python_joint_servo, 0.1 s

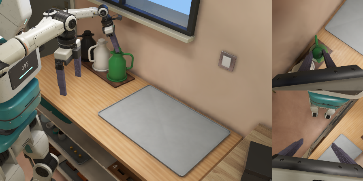R joints 136 17 -99 89 -46 96 -109, 370 -34 434, 0 0 -100, 0 100 0, 128. L joints 95 106 -86 86 -91 79 -5, 336 694 227, 32 10 -94, 27 -96 -1, 44. Torso joints 388. Base. Camera 837 -930 1107, -18 80 -58, 97 25 5
right.servo_j([2.375, 0.289, -1.730, 1.559, -0.805, 1.671, -1.895])
right.gripper.move(0.128)
left.servo_j([1.652, 1.852, -1.505, 1.493, -1.584, 1.370, -0.090])
left.gripper.move(0.044)
torso.move(0.388)
base.move(0.000, 0.000, 0.000)

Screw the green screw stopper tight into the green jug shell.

right.servo_j([2.375, 0.285, -1.730, 1.553, -0.805, 1.673, -1.896])
left.servo_j([1.675, 1.799, -1.526, 1.307, -1.429, 1.432, -0.632])
left.gripper.move(0.035)
torso.move(0.387)
